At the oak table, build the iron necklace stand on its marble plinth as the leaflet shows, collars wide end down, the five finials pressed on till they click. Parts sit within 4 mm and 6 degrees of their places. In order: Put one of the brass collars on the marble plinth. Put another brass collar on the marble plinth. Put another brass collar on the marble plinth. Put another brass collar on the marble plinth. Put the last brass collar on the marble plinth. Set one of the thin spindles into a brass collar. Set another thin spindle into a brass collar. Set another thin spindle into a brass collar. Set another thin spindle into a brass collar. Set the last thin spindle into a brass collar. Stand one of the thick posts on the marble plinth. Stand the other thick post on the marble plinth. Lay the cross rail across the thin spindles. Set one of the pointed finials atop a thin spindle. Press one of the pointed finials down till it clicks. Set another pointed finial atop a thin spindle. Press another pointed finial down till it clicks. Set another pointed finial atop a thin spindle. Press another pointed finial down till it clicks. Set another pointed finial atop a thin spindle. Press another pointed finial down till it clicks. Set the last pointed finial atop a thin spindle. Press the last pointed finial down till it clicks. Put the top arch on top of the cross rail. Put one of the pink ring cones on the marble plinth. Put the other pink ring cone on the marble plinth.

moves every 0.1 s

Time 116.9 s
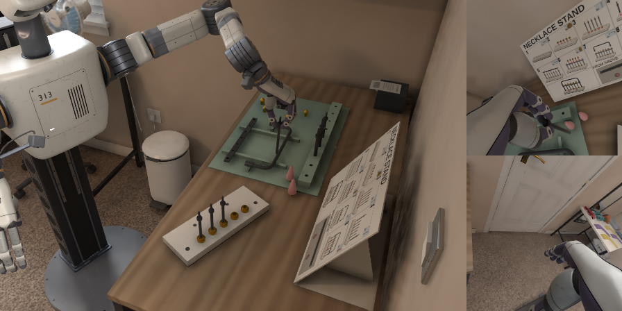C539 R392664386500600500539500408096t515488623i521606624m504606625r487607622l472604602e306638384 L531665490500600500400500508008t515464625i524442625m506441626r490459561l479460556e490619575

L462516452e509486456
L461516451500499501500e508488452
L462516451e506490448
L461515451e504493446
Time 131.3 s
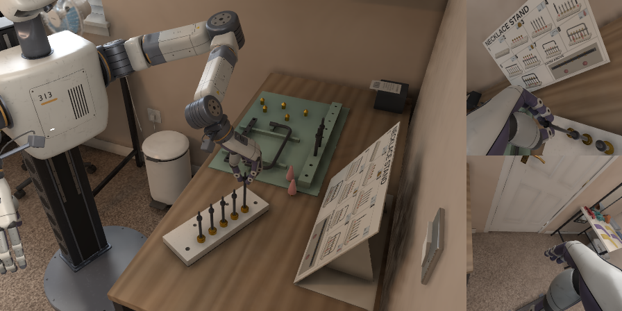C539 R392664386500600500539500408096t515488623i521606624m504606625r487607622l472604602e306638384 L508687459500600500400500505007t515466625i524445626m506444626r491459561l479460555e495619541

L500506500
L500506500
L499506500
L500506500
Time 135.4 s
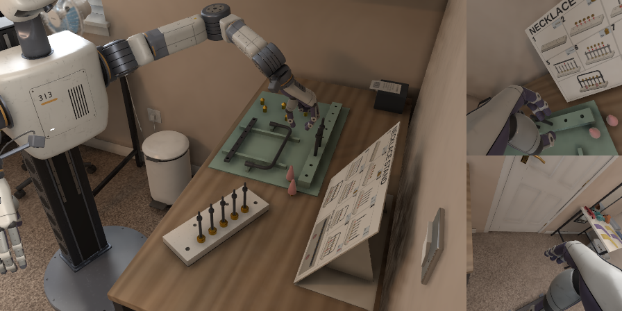C539 R392664386500600500539500408096t515488623i521606624m504606625r487607622l472604602e306638384 L552675509500600500401500511026t515474624i524433625m507433626r490459566l479461559e488627584

L541495548500501499500
L541497547500501500500
L541501546500502500500
L534513539
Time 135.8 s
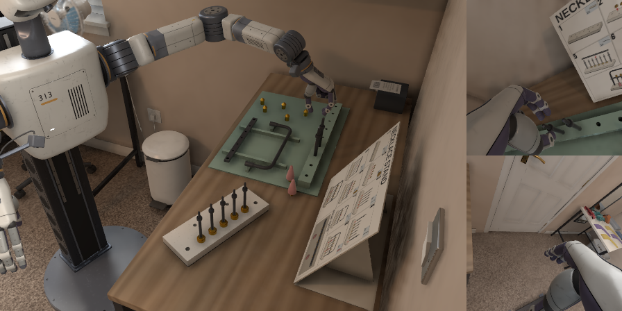C539 R392664386500600500539500408096t515488623i521606624m504606625r487607622l472604602e306638384 L568675527499600500401499513026t515474624i524433625m507433626r490459566l479461559e486631589

L526526530e499506503
L515529517e499504502
L507525507500500499500e499501501
L501514501e499501501
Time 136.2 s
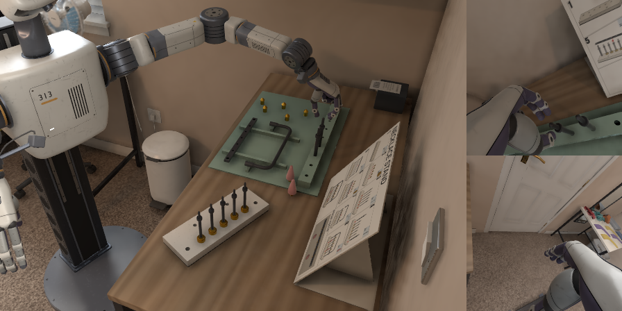C539 R392664386499600500539500408096t515488623i521606624m504606625r487607622l472604602e306638384 L574685533500600500401500513026t515474624i524433625m507433626r490459566l479461559e485632590

Le499500501
hold
hold
hold
L501507500
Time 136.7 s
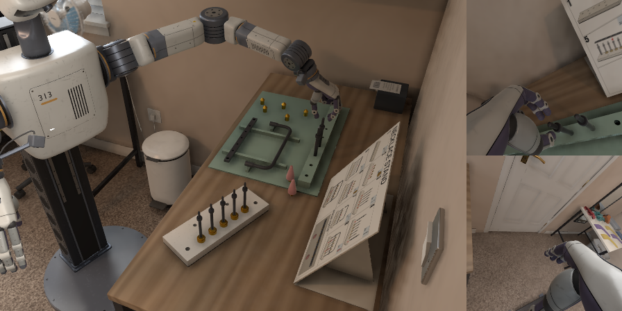C539 R392664386500600500539500408096t515488623i521606624m504606625r487607622l472604602e306638384 L573685533500600500401500513026t515474624i524433625m507433626r490459566l479461559e485632590

L501513500
L501519500
L501519500
L500518500
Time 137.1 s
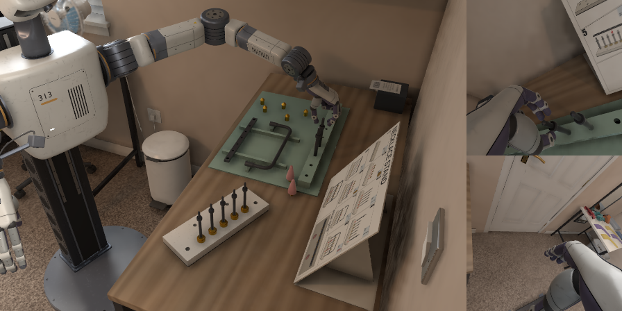C539 R392664386500600500539500408096t515488623i521606624m504606625r487607622l472604602e306638384 L574691533500600500401500513026t515474624i524433625m507433626r490459566l479461559e486633589

L500515500
L500509500
L500504500
hold
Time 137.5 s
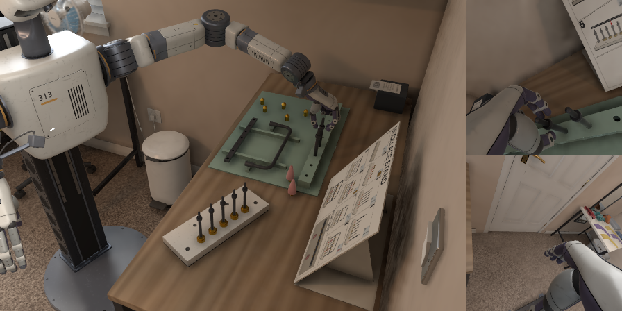C539 R392664386500600500539500408096t515488623i521606624m504606625r487607622l472604602e306638384 L574695533500600500401500513026t515474624i524433625m507433626r490459566l479461559e486634589

Lt500496500i500504500m500506499
hold
Lt500496500i500504500m500505500
Lt500496500i500504500m500504500
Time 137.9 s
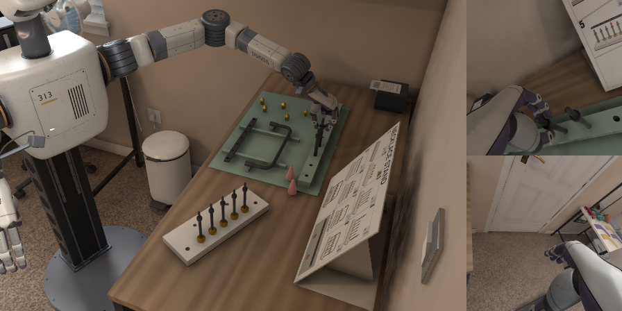C539 R392664386500600500539500408096t515488623i521606624m504606625r487607622l472604602e306638384 L574695533500600500401500513017t515470624i524437625m506438625r490459566l479461559e486634589

Li500504500m500504500
Lt500496500i500505500m500505500
Lt500501500i500505500m499500500
Lt500499500i499500500m500501500
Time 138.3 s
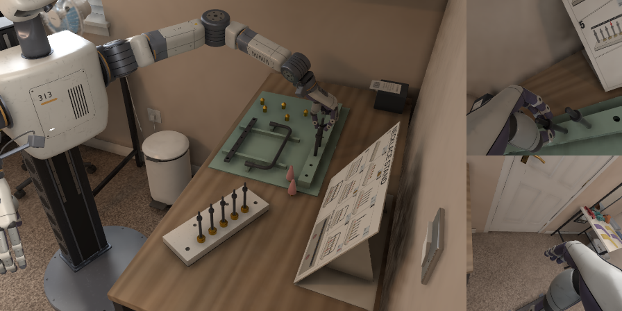C539 R392664386500600500539500408096t515488623i521606624m504606625r487607622l472604602e306638384 L574695533500600500401500513014t515470625i524441626m506441626r490459566l479461559e486634589

Lt501493498i499501499m500502498r500500499l500500499
Lm500503499r500500497l500500497
hold
Li500503499r500500497
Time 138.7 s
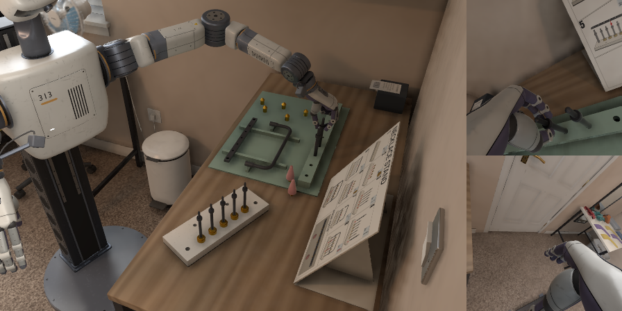C539 R392664386500600500539500408096t515488623i521606624m504606625r487607622l472604602e306638384 L574695533500600500401500513012t515468624i524440625m506441625r491459563l479461557e486634589

Lt500495499r499500497l500499498
Lm500503499
Lr500499498l500499498
hold
L500495500
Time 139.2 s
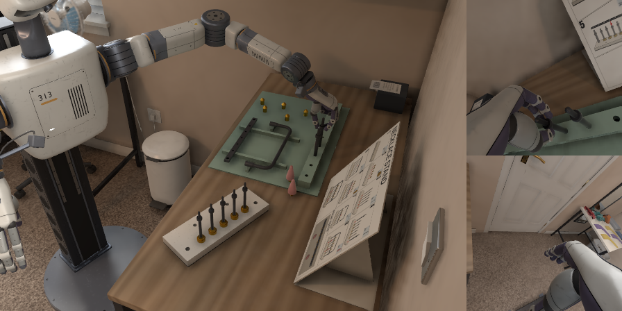C539 R392664386500600500539500408096t515488623i521606624m504606625r487607622l472604602e306638384 L574695533500600500401500513012t515468624i524441625m506441625r490459560l478460554e486634589

L500484500
L500472500
L500462500
L499453498
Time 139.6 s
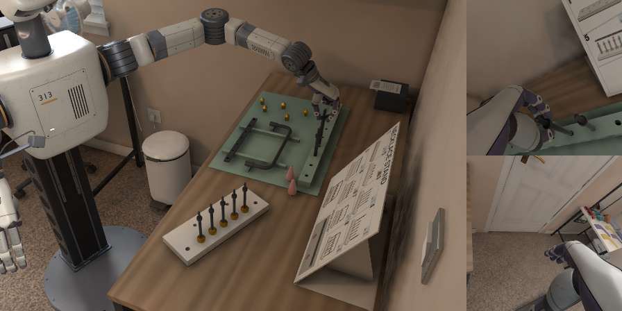C539 R392664386500600500539500408096t515488623i521606624m504606625r487607622l472604602e306638384 L574684533500600500401500513012t515468624i524441625m506441626r490458560l478460554e485633590

L497445496t500494498m500504498r500500499
L494440493t500493498l500500499
L490439489i499503499r499499498e501483494
L484443481l500499499e502480491
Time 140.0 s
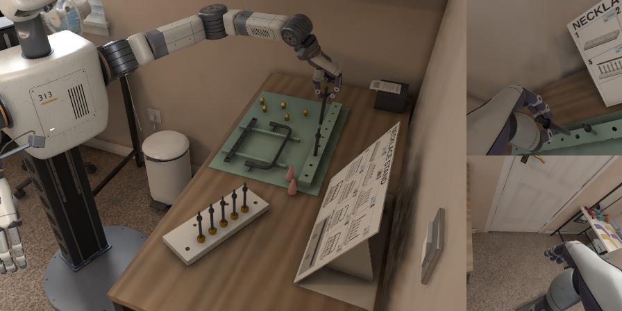C539 R392664386500600500539500408096t515488623i521606624m504606625r487607622l472604602e306638384 L571662530500600500401500513012t515468624i524441625m506441625r490458559l478460553e486629589

L477450472500499500500l500499499e502479489
L469465464r500500499
L464479457
L461496454501498501500
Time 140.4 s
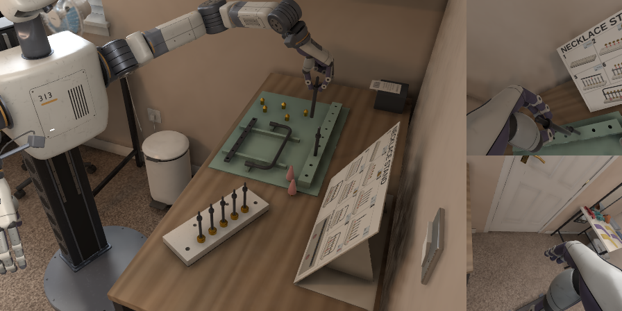C539 R392664386500600500539500408096t515488623i521606624m504606625r487607622l472604602e307638383 L559650516501600500401501512012t515468624i524441625m506441625r490458558l478459553e486622585

L460510454
L461519455500498500500e506492484
L463525456e506493484
L463528457500498500500e507494481
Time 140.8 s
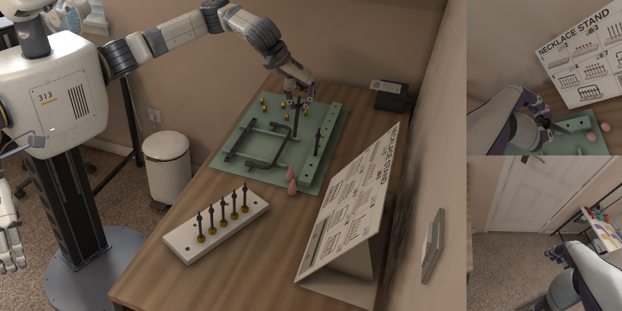C539 R392664386500600500539500408096t515488623i521606624m504606625r487607622l472604602e307638383 L544657499501600500400501509012t515468624i524441625m506441625r490458558l478459552e488620580

L463531457e509496475
L464531458500498501500e509496472
L465532458e509495468
L464531458e509496464
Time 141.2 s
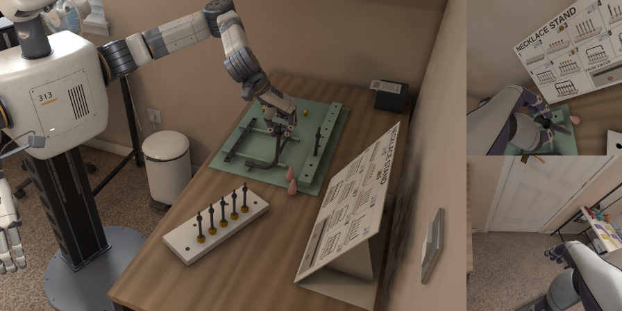C539 R392664386499600500539500408096t515488623i521606624m504606625r487607622l472604602e307638383 L531669483500600501400500507012t515468624i524441625m506441625r490458558l478459552e492618569

L464531458500499500500e509498460
L467532462500498500500e508501460
L472536467e506503463
L480535477
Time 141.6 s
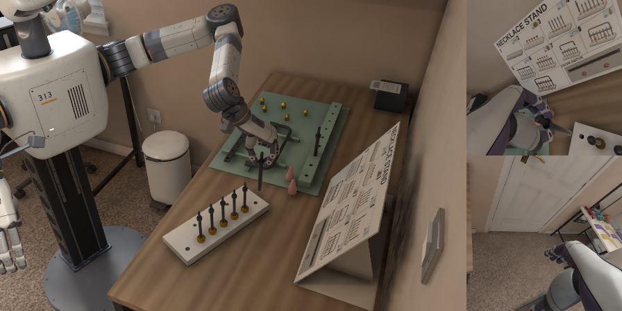C539 R392664386499600500539500408096t515488623i521606624m504606625r487607622l472604602e306638384 L518682469500600501400500505012t515468624i524441625m506441625r490458558l478459552e495618554

L489529488
L496518496
L499509500
L500502500499500500500
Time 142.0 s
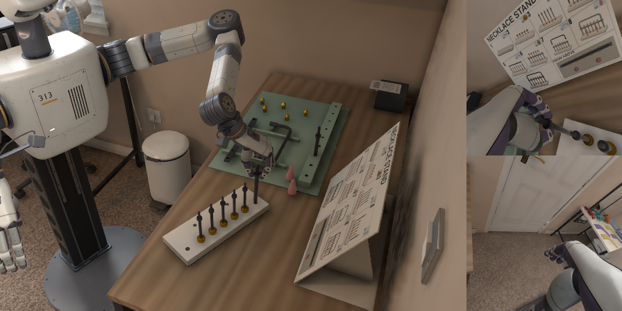C539 R392664386500600500539500408096t515488623i521606624m504606625r487607622l472604602e307638383 L517689467500600501400500505012t515468624i524441625m506441625r490458558l478459552e496621549

hold
hold
hold
hold
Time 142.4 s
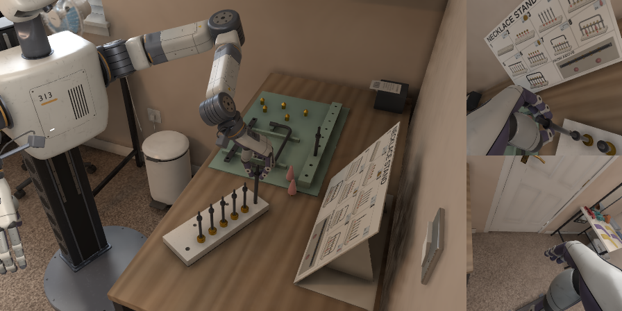C539 R392664386500600500539500408096t515488623i521606624m504606625r487607622l472604602e306638384 L517689467500600500400500505012t515468624i524441625m506441625r490458558l478459552e496621549

L500501500
L500503500
L501505500
L501505500
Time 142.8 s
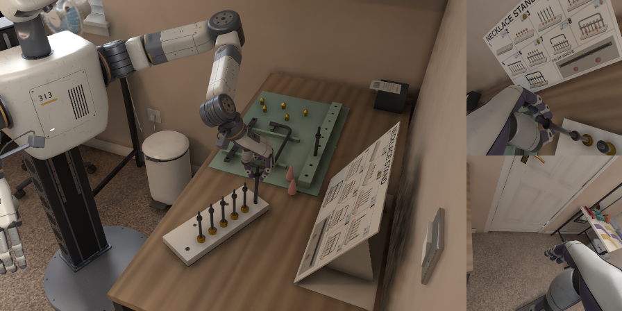C539 R392664386500600500539500408096t515488623i521606624m504606625r487607622l472604602e306638384 L517690467500600500400500505012t515468624i524441625m506441625r490458558l478459552e496621549

L500505500
L499506500
L498506501
L499506501
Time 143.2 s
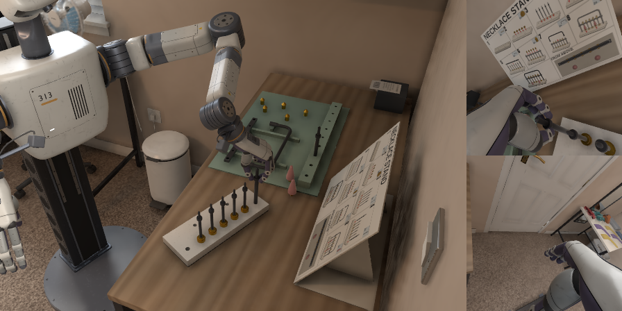C539 R392664386500600500539500408096t515488623i521606624m504606625r487607622l472604602e306638384 L517693467500600500400500505012t515468624i524441625m506441625r490458558l478459552e496622549

L499505500
L499506500
L499505500
L500506500
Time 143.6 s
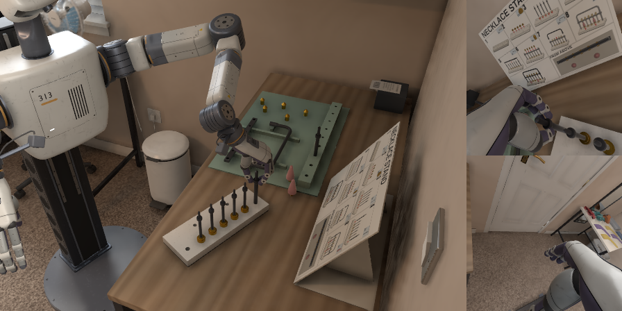C539 R392664386500600500539500408096t515488623i521606624m504606625r487607622l472604602e306638384 L516695467500600500400500505012t515468624i524441625m506441625r490458558l478459552e496623549

L500504500
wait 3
L500500500
Lt500496499i500501500m500502499
Lt500499500i500500501m500501500
Lt500502500i500498500m500498500
Lt500504500i500496500m500496500
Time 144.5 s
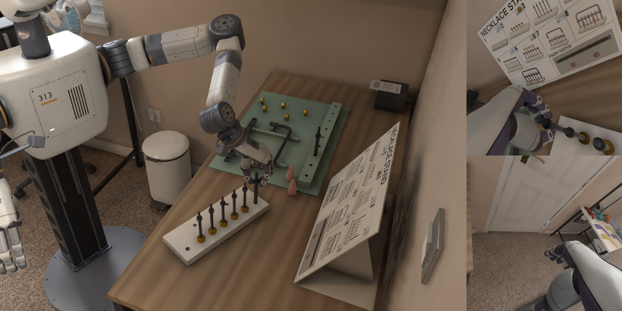C539 R392664386500600500539500408096t515488623i521606624m504606625r487607622l472604602e306638384 L516696467500600500400500505014t515469624i524440626m506440625r490458558l478459552e497624548

Lt500506500i500494500m500492500r500500502l500500501
Lt500504500i500494500m500493500r500500503l501502503
Lm500496500r500501504l500501503
Lr500500504l501502503
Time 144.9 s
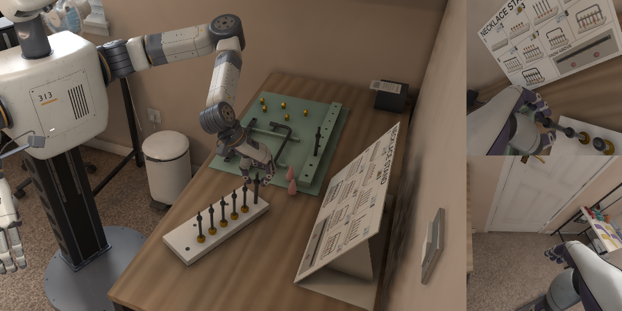C539 R392664386500600500539500408096t515488623i521606624m504606625r487607622l472604602e306638384 L516696467500600500400500505025t515474624i524433625m506433625r490458561l478460555e497624549

L500495500r500500502l501502503
L500485500r500500502l501501503
L503473504500501500500r500500502e497488509
L510464510500503500500e495484518
